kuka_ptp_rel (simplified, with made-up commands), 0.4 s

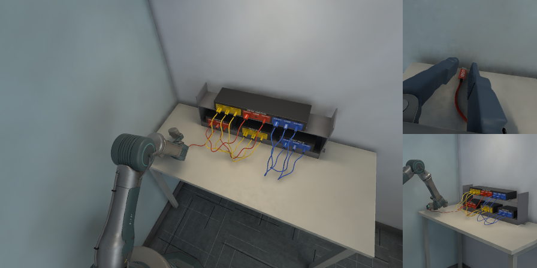R joints -6 50 101 -83 -64 -149, 637 281 31, 22 92 -34, 97 -23 0, 25. Torso joints 26. Base. Camera 125 -372 945, 54 34 -77, 38 -91 -13

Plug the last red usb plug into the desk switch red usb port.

PTP_REL {A1 -0.31, A2 1.39, A3 -0.23, A4 0.86, A5 0.00, A6 -1.30}
